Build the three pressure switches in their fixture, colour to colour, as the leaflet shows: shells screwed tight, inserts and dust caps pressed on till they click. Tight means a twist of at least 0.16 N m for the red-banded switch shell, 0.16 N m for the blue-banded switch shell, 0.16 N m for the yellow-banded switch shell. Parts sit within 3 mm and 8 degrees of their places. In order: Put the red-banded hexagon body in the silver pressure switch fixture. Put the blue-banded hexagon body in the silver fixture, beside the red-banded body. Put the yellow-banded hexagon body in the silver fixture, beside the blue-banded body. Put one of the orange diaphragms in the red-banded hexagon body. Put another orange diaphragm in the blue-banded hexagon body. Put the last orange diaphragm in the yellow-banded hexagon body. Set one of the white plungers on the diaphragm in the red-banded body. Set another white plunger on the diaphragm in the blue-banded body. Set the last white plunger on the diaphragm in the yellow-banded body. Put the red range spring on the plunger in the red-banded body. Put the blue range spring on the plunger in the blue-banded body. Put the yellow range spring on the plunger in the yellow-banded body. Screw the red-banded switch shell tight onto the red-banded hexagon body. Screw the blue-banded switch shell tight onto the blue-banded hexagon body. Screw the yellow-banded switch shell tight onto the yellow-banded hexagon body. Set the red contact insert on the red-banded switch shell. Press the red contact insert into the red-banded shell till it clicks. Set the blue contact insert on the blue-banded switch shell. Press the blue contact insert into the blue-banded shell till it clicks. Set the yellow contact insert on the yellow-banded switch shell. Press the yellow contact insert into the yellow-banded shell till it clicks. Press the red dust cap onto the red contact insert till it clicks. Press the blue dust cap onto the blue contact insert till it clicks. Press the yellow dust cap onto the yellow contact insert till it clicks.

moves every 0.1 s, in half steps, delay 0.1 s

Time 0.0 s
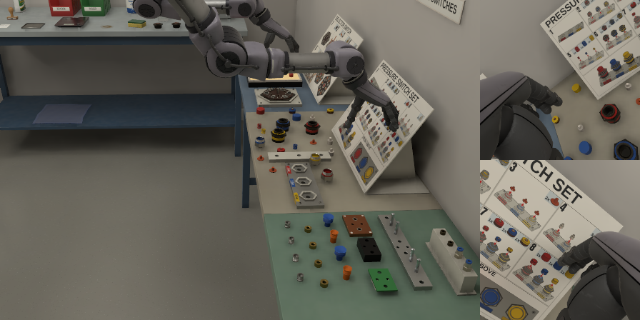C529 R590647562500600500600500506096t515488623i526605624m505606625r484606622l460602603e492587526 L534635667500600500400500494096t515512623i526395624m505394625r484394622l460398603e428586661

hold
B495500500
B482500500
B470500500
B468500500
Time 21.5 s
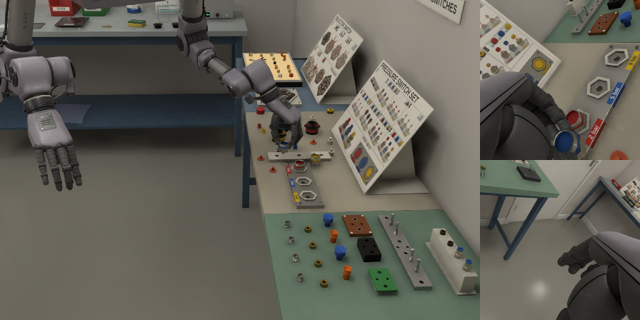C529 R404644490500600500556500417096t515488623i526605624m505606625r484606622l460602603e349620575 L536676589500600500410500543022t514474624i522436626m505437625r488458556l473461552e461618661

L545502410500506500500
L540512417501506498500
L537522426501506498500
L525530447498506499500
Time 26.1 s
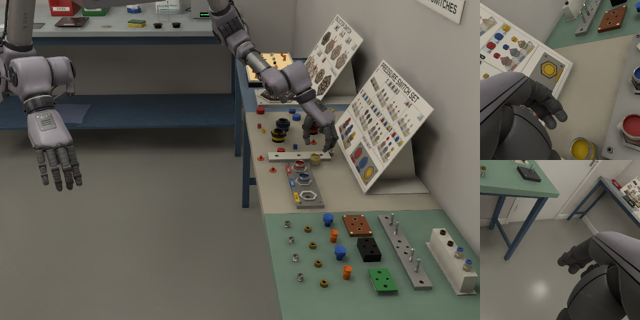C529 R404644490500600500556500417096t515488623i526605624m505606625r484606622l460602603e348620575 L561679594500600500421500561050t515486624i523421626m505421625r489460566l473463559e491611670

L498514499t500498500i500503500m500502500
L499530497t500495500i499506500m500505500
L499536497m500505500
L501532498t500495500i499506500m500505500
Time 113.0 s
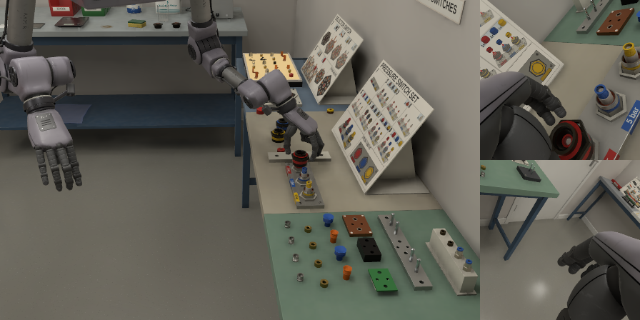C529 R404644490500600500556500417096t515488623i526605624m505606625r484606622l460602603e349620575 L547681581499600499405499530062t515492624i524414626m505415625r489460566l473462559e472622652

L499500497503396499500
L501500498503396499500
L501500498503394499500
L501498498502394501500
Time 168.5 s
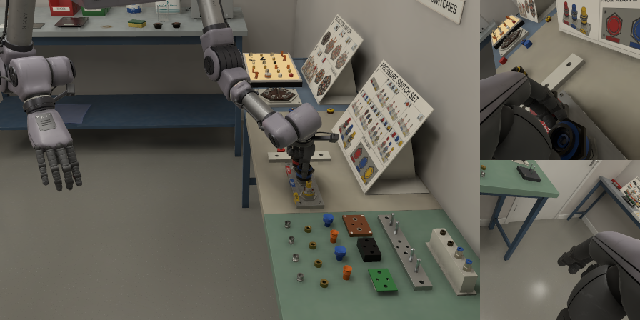C529 R404644490500600500556500417096t515488623i526605624m505606625r484606622l460602603e348620575 L548682562500600500489500401052t515487624i523421625m505420625r489460566l473463559e489615592

L498500499500498500500t500501500i500501500m500505500
L500500500500504500500t500496500i500501500m500502500
L500500500499540502500t501485498i500506499m500506498r500499498l500499498
L498502499500580500500t502475495i499511498m500510497r500500497l500500497
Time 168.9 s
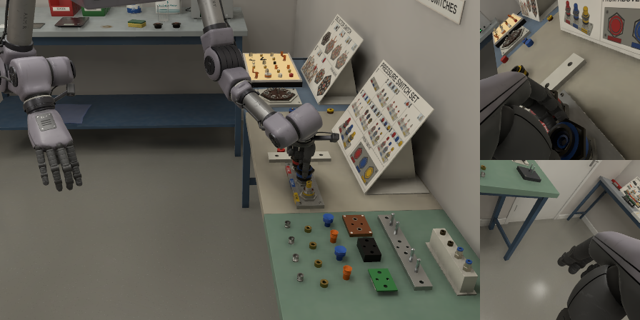C529 R404644490500600500556500417096t515488623i526605624m505606625r484606622l460602603e348620575 L549682562500600500488500401049t515487625i523423625m505424626r489460566l473463559e489615592

L497502501500602500500t502474494i499513498m500512496
L498500499500606500500t502474494i499515498m500514496r500500497l500500498
L500500500499604497500r500500497l500500498
L499500502499604497500t501475494l500500498
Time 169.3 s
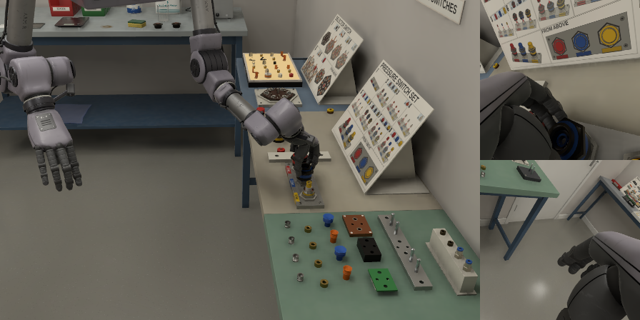C529 R404644490500600500556500417096t515488623i526605624m505606625r484606622l460602603e348620575 L548683562499600500437499423045t515483624i523423625m505424625r489460563l473463557e477622604

L499500502498604499500i499515497r500500497l500500498
L499500502500606500500
L497500501498604499500t501474494r500499497l500499498
L499500502498602499500
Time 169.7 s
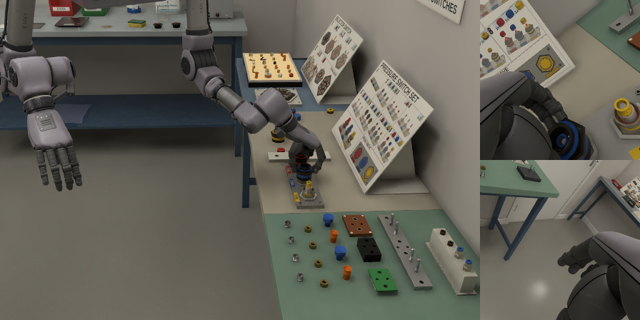C529 R404644490500600500556500417096t515488623i526605624m505606625r484606622l460602603e348620575 L549683562499600501400499499045t515483624i523423625m505424625r489460559l473462554e469625622

L499502502498602499500
L499502502500606500500r500499499l500499498
L499500504499604502500
L499500504499604502500
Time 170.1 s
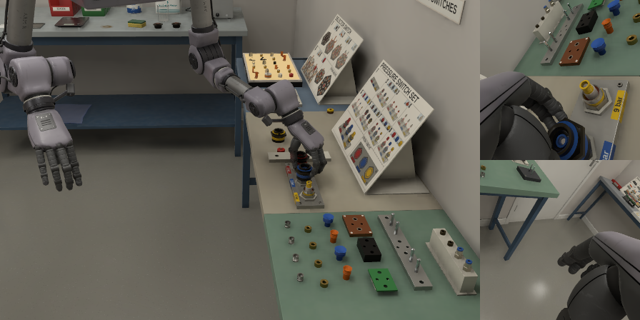C529 R404644490500600500556500417096t515488623i526605624m505606625r484606622l460602603e348620575 L548683562500600501427500568045t515483624i523424625m505424625r488459557l473461552e476624637

L501500504499604502500r500499499l500499499
L501500503499604502500
L501500503499604502500
L501500503499606502500
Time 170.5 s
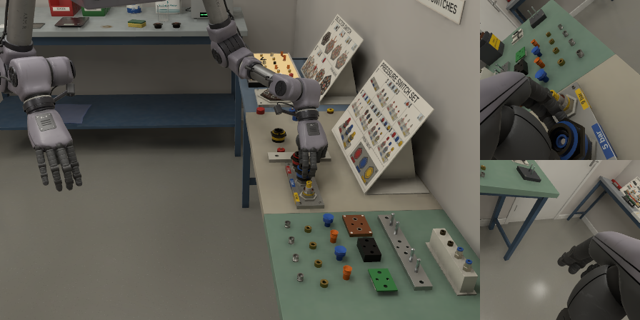C529 R404644490500600500556500417096t515488623i526605624m505606625r484606622l460602603e348620575 L548683562501600501495499600045t514483624i523424625m505424625r488457556l472460551e494620643

L501500503501604503500
L501500503501600503500
L501500503501574503500
L502500501501546503500
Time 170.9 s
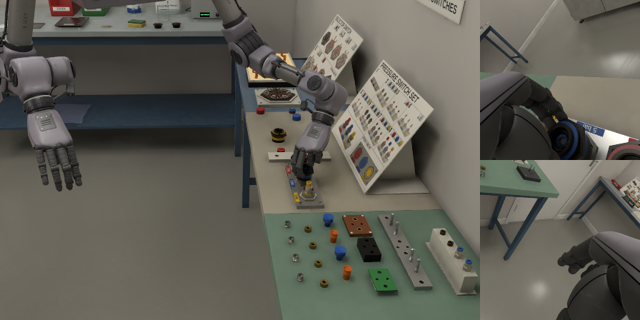C529 R404644490500600500556500417096t515488623i526605624m505606625r484606622l460602603e349620575 L548683562501600500565499576045t514483624i523423625m505424625r488457556l472460550e508616630

L501500503501532503500
L501500503500526500500
L501500503500520500500
L501500503502514501500
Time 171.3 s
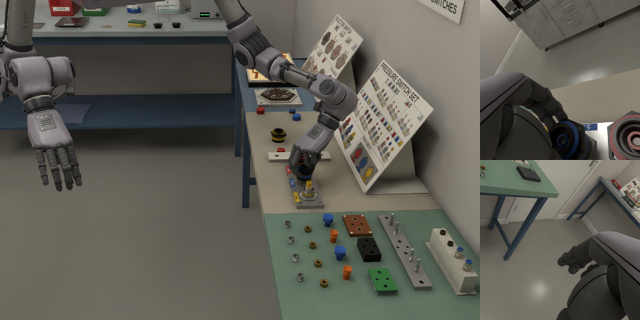C529 R404644490500600500556500417096t515488623i526605624m505606625r484606622l460602603e349620575 L548683562500600500583500555045t516484624i523423625m505425625r488457556l472460550e511614622

L501500503502510501500
L501500503500510500500
L501500503500510500500
L501500503500510500500
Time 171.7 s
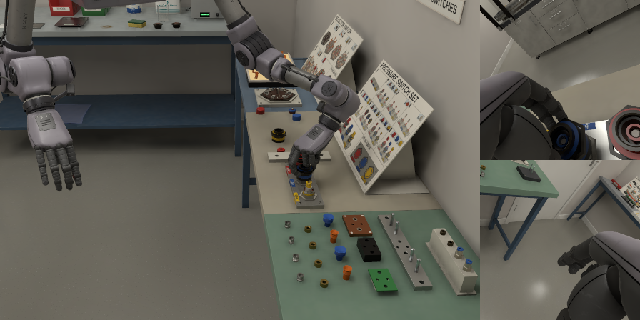C529 R404644490500600500556500417096t515488623i526605624m505606625r484606622l460602603e348620575 L548683562500600500587500549045t516484624i523423625m505425625r488457556l472460550e511614619

L501500503500510500500
L501500503500512500500
L499500502502512501500
L499500502503510499500
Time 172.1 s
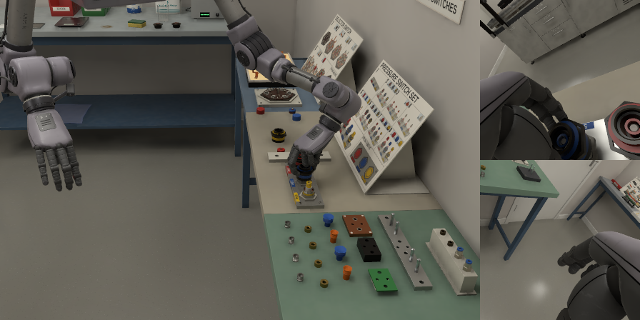C529 R404644490500600500556500417096t515488623i526605624m505606625r484606622l460602603e348620575 L548683562500600499591500542045t516483624i523423625m505425625r488457556l472460550e512613617

L501500503500510500500
L501500503500512500500
L500500500500500500500t498474494
hold
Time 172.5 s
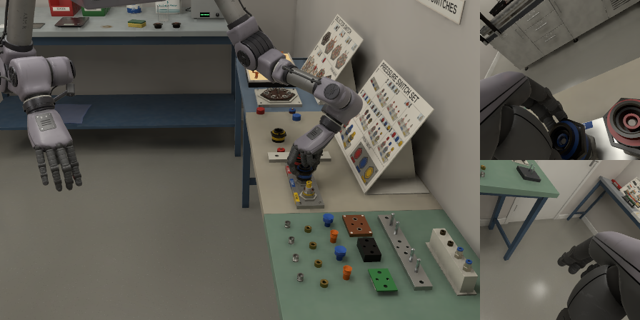C529 R404644490500600500556500417096t515488623i526605624m505606625r484606622l460602603e348620575 L548683562500600500593500537045t517484624i523423625m505425625r488457556l472460550e512613614

hold
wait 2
Lt498475495m500512497
L500500500500500500500t499488498i500507499m500506499
Lt500501500i500499500m500501500
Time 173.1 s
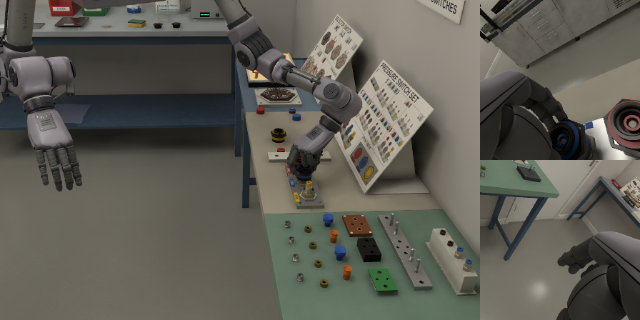C529 R404644490500600500556500417096t515488623i526605624m505606625r484606622l460602603e348620575 L548683562500600500592500539045t516484624i523423625m505425625r488457556l472460550e512613615

L501500503500504500500m500499500
L501500503500506500500i500499500
Lt499500500m500499500
L500496500500498500500t500501500i500499500m500499500
